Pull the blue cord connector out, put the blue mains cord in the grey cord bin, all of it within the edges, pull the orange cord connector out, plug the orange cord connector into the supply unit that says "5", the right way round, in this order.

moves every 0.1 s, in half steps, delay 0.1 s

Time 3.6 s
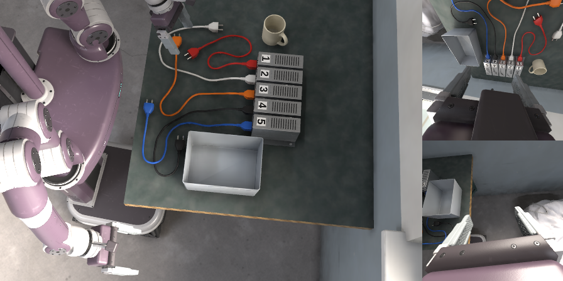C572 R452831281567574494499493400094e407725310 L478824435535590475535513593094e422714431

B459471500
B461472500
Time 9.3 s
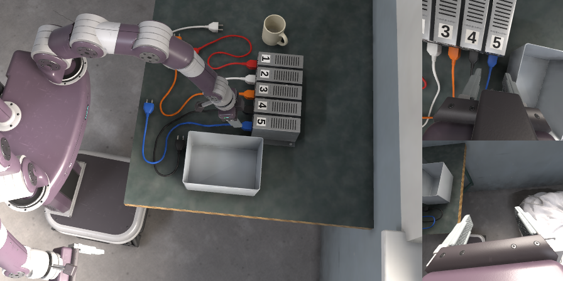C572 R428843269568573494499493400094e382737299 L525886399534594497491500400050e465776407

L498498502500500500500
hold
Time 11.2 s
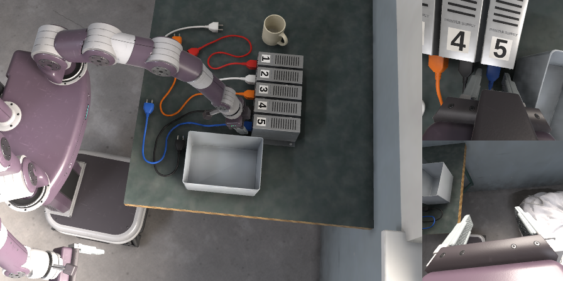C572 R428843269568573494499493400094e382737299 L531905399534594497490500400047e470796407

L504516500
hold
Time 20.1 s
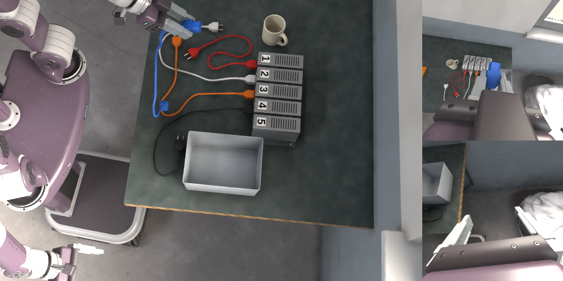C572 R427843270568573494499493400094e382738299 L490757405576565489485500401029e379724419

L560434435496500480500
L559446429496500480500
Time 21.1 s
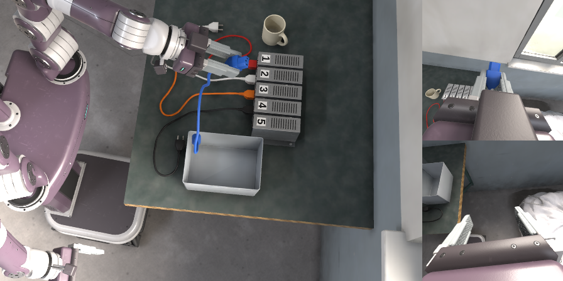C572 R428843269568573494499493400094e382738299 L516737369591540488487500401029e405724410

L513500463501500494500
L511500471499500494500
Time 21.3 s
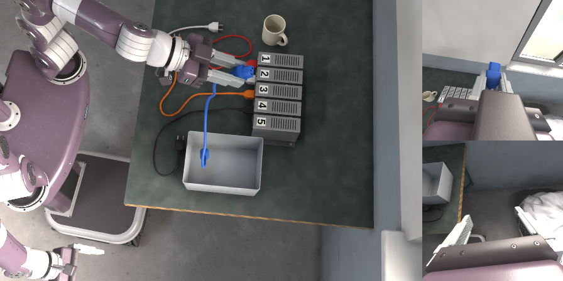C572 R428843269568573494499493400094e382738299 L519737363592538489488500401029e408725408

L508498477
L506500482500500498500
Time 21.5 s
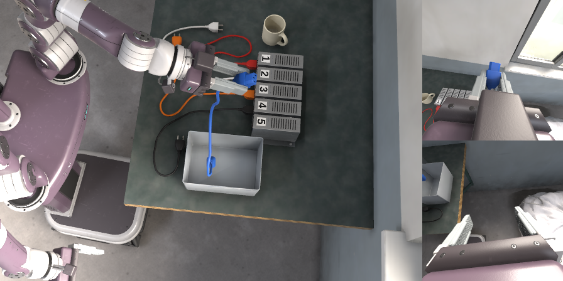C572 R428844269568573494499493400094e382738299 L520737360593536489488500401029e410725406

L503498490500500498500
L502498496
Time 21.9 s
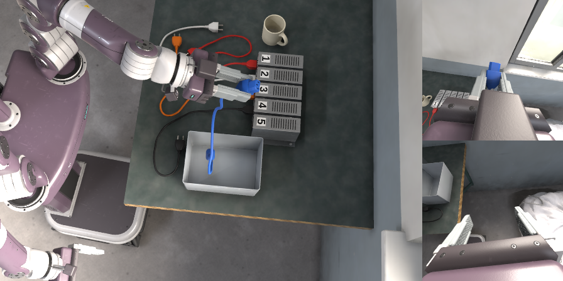C572 R428843269568573494499493400094e382738299 L521737356593534489488500401029e412726403

hold
hold
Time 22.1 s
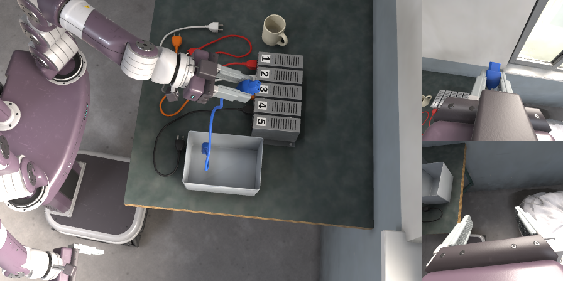C572 R428843269568573494499493400094e382738299 L522737356593534489488500401029e412726403

hold
hold
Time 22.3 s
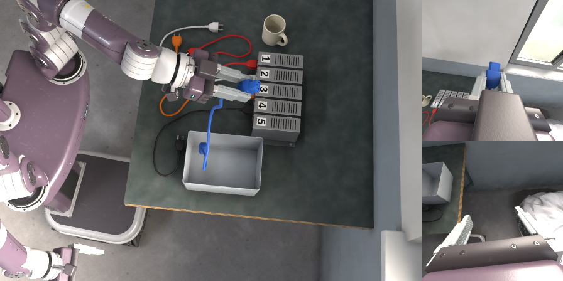C572 R428843269568573494499493400094e382738299 L521737356593534489488500401029e412726403

L498498504
hold
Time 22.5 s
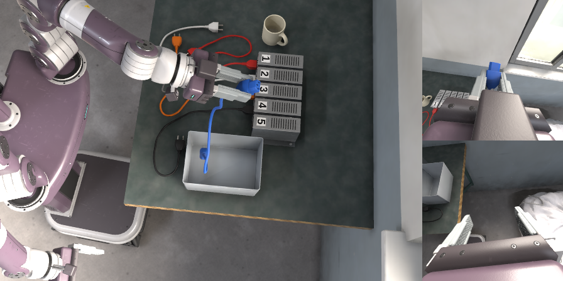C572 R428843269568573494499493400094e382738299 L521737356593534489488500401029e412726403

hold
hold
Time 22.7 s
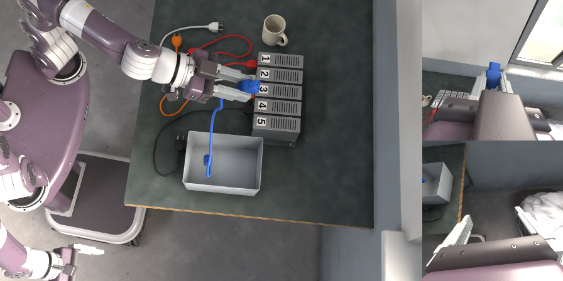C572 R428843269568573494499493400094e382738299 L521737357593534489488500401029e412726403

hold
hold
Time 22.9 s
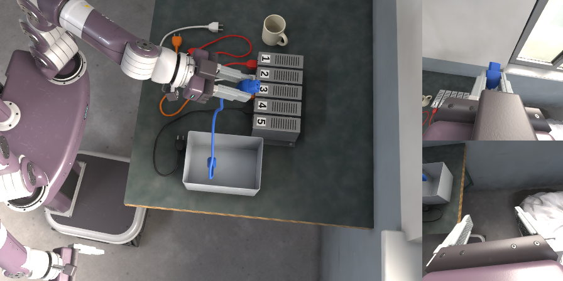C572 R428843269568573494499493400094e382738299 L521737357593534489488500401029e412726403

hold
hold
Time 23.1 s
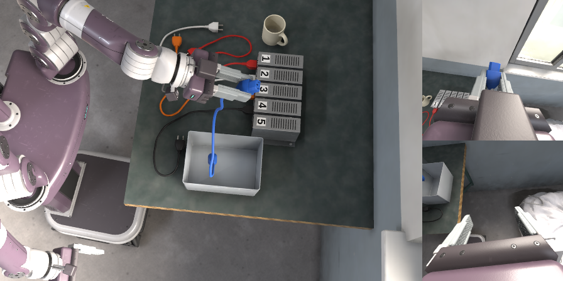C572 R428843269568573494499493400094e382738299 L521737357593534489488500401029e412726403

hold
hold
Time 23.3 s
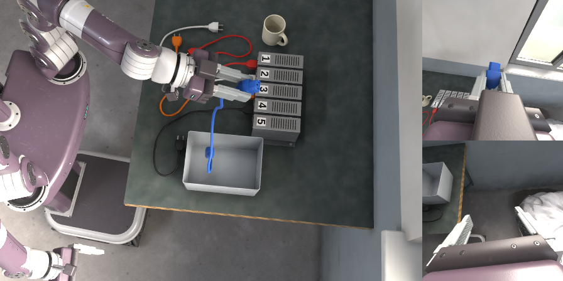C572 R428843269568573494499493400094e382738299 L521737357593534489488500401029e412726403

hold
hold
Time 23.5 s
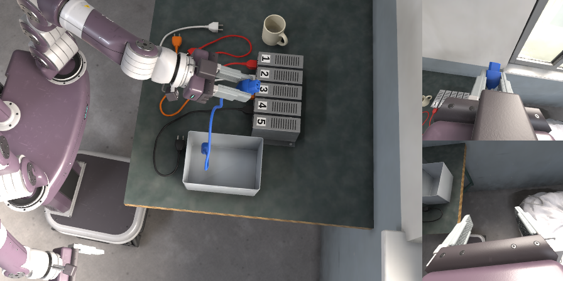C572 R428843269568573494499493400094e382738299 L521737357593534489488500401029e412726403

hold
L495510512500496500500
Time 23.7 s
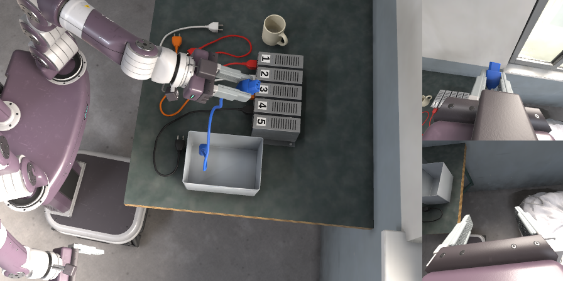C572 R428843269568573494499493400094e382738299 L521737357593534489488500401029e412726403

L494528522502494500500
L493552535506490501500
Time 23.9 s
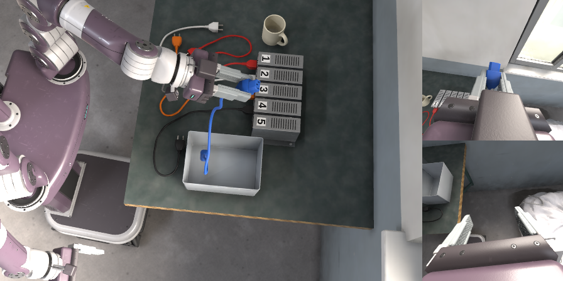C572 R428844269568573494499493400094e382738299 L521738357593534490489500401029e412726404

L493572550510486503500
L497584558510484505500
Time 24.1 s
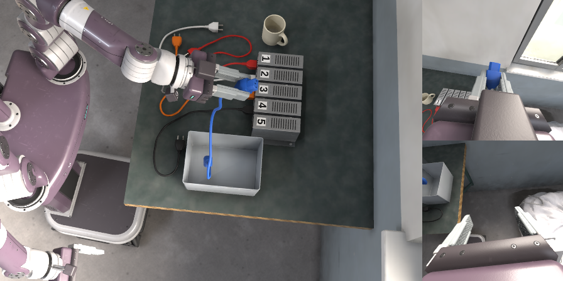C572 R428844269568573494499493400094e382738299 L521744361594534494492502400029e411726405

L501590560510482505500
L509590559510482505500
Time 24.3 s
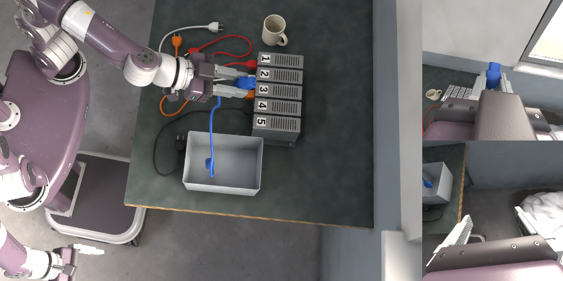C572 R428843269568573494499493400094e382738299 L520753367593536500498506400029e410726406

L517588556507484507500
L527590553507484509500
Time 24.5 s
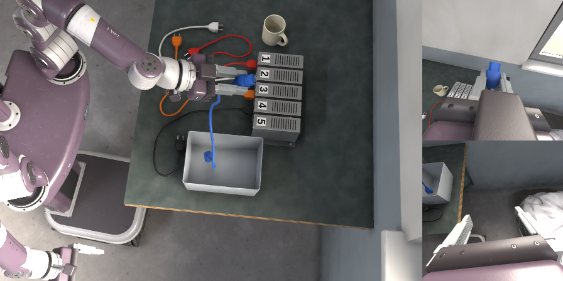C572 R428843269568573494499493400094e382738299 L521763373593537508505510401029e412727405

L535586551505484509500
L544586544503486508500
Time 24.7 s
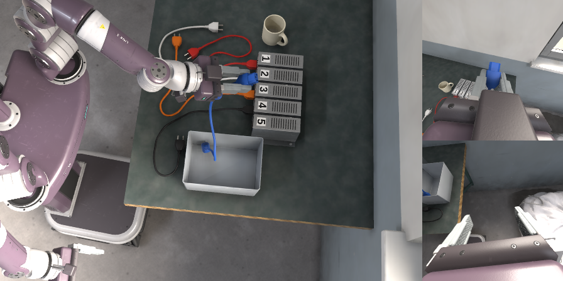C572 R428843269568573494499493400094e382738299 L525773379591539514510513401029e416729404

L549586537501488510500
L548586526501490512500
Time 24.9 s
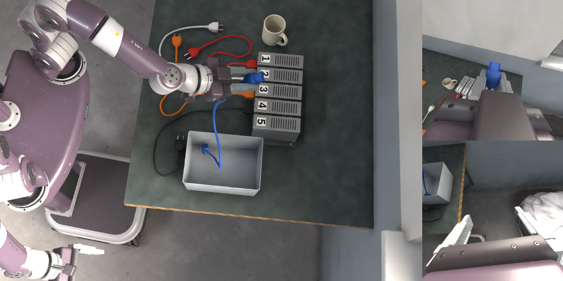C572 R428843269568573494499493400094e382738299 L530783384588542520515514402029e422732402

L543592516501492516500
L530598501500494520500
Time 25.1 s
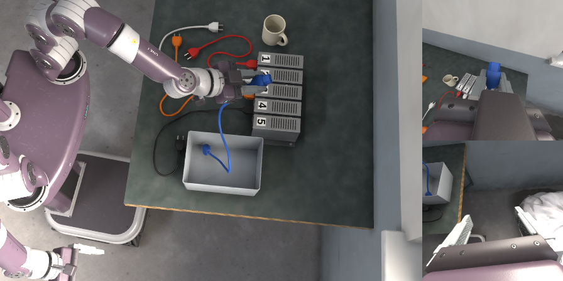C572 R428843269568573494499493400094e382738299 L535793387585546524519516403029e430736400

L517604488500498524500
L504606478500500526500
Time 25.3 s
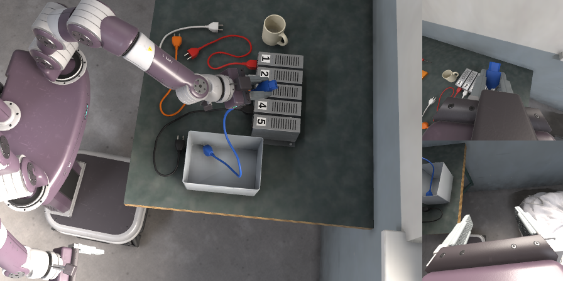C572 R428843269568573494499493400094e382738299 L539804387581553526520517404029e437742397

L496604474500502526500
L493602471500504526500
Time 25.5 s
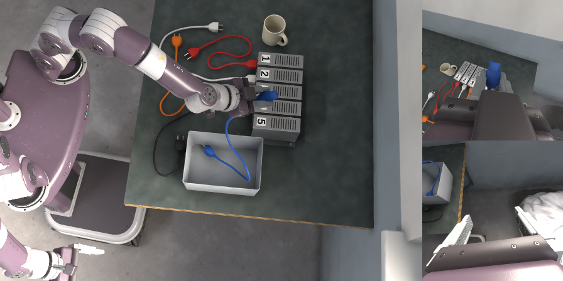C572 R428843269568573494499493400094e382738299 L540816385575560527519519404029e442747394

L493602471497506528500
L493602471498508526500
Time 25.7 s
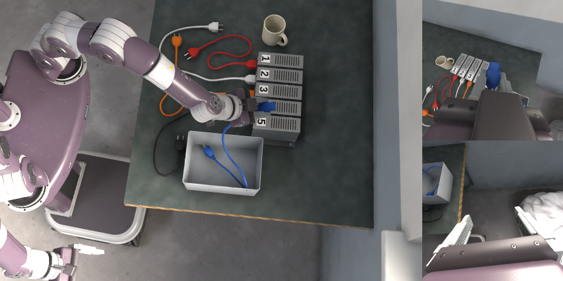C572 R428843269568573494499493400094e382738299 L540828381569568526516521404029e447752392

L490604473498508526500
L486604477498510524500
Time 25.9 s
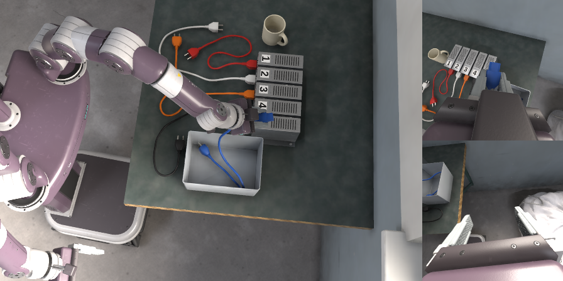C572 R428843269568573494499493400094e382738299 L539839378562575524511522403029e451758389

L482604480498512524500
L475604484498512524500
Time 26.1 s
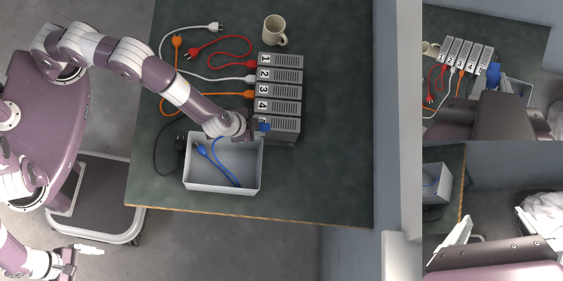C572 R428844269568573494499493400094e382738299 L538851375555580522506523403029e455765387

L469602487498514522500
L465600491498516520500
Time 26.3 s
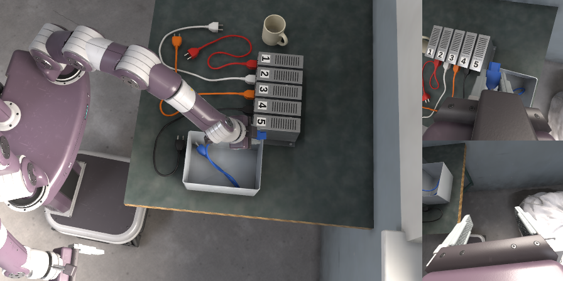C572 R428843269568573494499493400094e382738299 L536863373549585520500523403029e458771386

L463600493498516518500
L464600495497516516500
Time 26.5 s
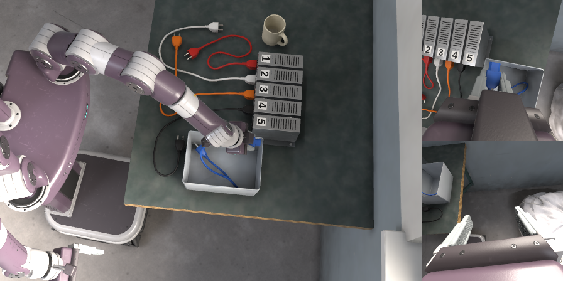C572 R428843269568573494499493400094e382738299 L532874372543589517492522403029e460777385

L466600497497516514500
L474596496497516510500
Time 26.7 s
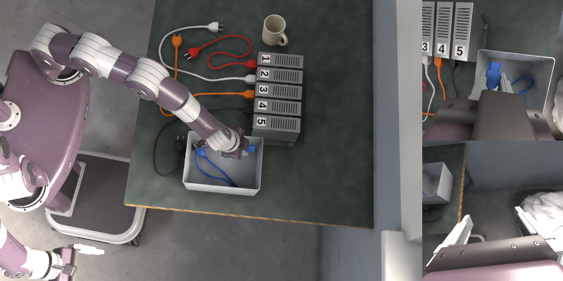C572 R428843269568573494499493400094e382738299 L528886371538591514485521403029e462784384

L480592494495514506500
L489578493496510504500
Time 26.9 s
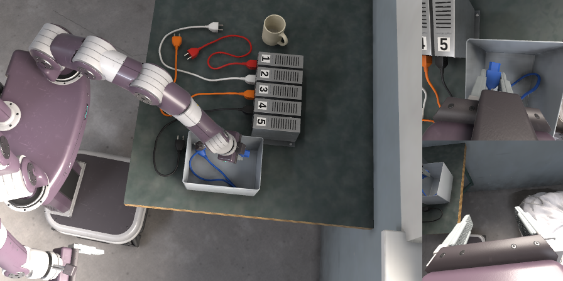C572 R428843269568573494499493400094e382738299 L525897371535593511479520404029e463791384

L497560494496508502500
L501538494
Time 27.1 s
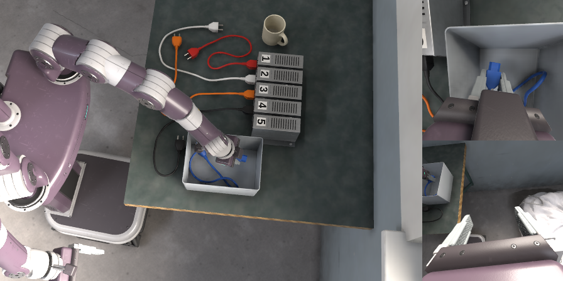C572 R428843269568573494499493400094e382738299 L524906370533594509474518405029e464799384

L502522496498502498500
L500508500498502498500
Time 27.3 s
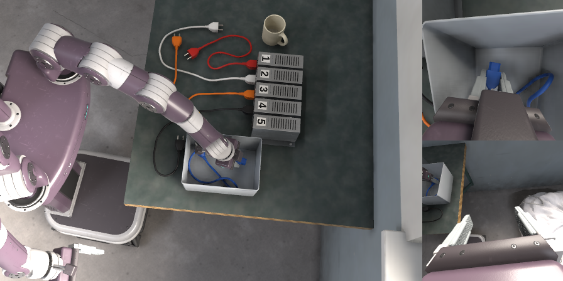C572 R428843269568573494499493400094e382738299 L524911369533594507472517405029e465804384

hold
hold
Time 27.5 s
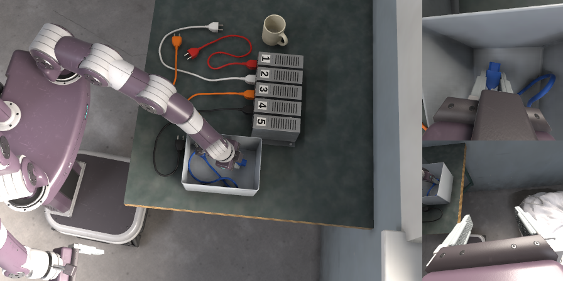C572 R428844269568573494499493400094e382738299 L525912369534594507472517406029e465805384

hold
L498500500500500500521
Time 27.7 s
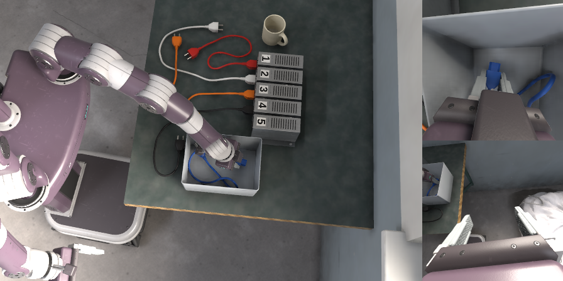C572 R428843269568573494499493400094e382738299 L525912369534594506471517406029e465805384

hold
hold
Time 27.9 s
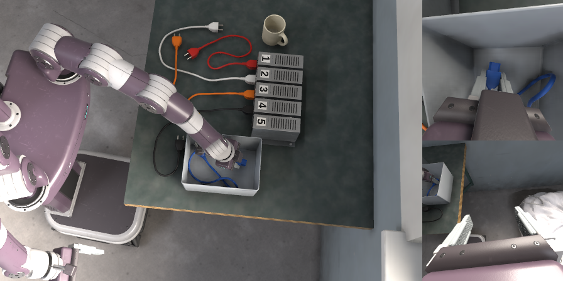C572 R428844269568573494499493400094e382738299 L525912369533594506471517406030e465805384

L500496502
L500492502
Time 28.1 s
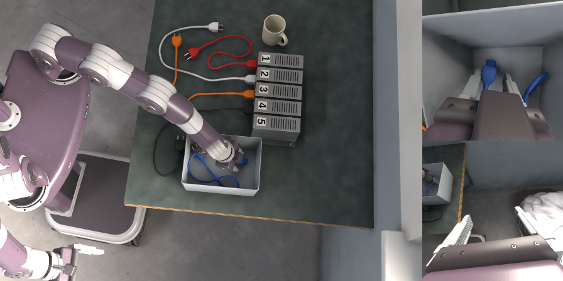C572 R428844269568573494499493400094e382738299 L525912368533594506471517406050e465805384

L498484502498498500500
L498468502
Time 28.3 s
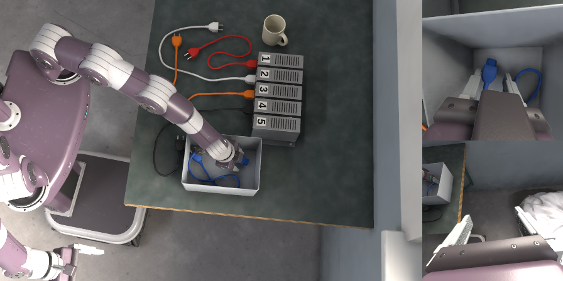C572 R428844269568573494499493400094e382738299 L525912368534594506471517406050e465805384

L500450502498498500500
L498434502498498500500
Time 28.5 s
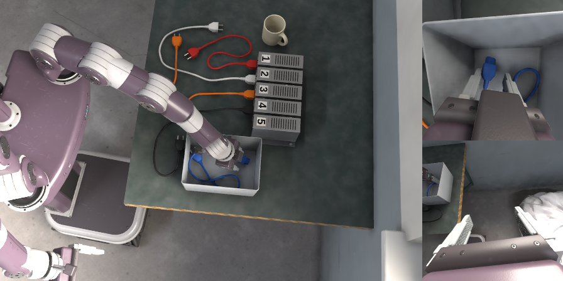C572 R428844269568573494499493400094e382738299 L525909368534594506472516405050e465802384

L498416502498496500500
L498406504496496500500
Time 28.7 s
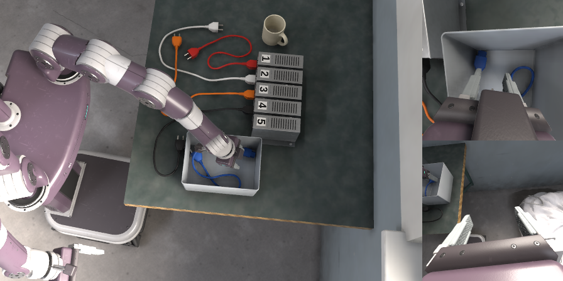C572 R428844269568573494499493400094e382738299 L525902368534594505473515405050e464795384

L497406510496496500500
L498414522496496502500
